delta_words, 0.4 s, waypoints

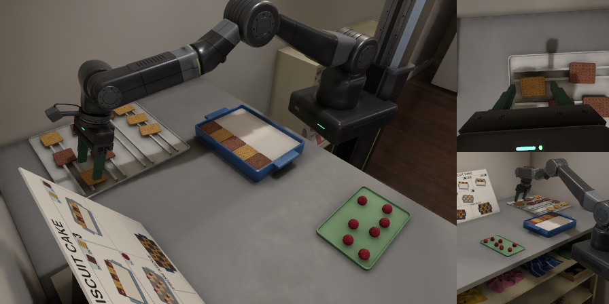R -326 522 555, -25 94 -23, -70 -1 72, 72. Base. Camera 1419, 3 64 77, 100 -4 0

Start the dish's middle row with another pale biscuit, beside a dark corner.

R right 2 down 23 away 1 tipleft 1 B500500500
